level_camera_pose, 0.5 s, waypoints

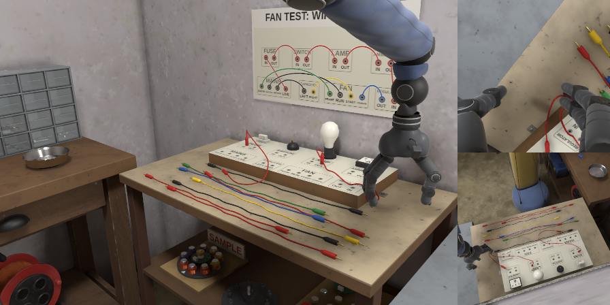R 400 434 895, 0 100 0, -99 0 13, 104, tips 0 -64 177, 15 62 178, -15 63 178. Base. Camera 496, -1 32 95, 100 4 0
R600608474500600500401500513104t500500500i500500500m500500500 B500500500

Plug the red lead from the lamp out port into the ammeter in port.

R601608471501600500401501513104
